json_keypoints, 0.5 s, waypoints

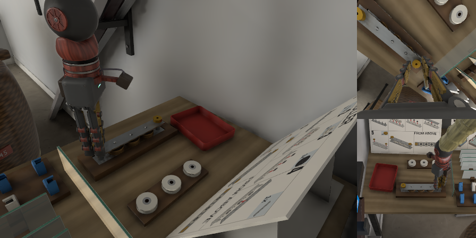R 461 93 70, -1 0 -100, 42 -91 0, 33. Camera 790 -201 418, -32 76 -56, 91 42 5
{"arm": {"points": [461.6, 93.2, 189.7, 449.3, 117.1, 69.8, 471.7, 69.1, 69.6]}}

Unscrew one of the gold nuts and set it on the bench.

{"arm": {"points": [462.1, 93.7, 189.9, 453.7, 109.0, 69.9, 468.0, 78.2, 69.8]}}
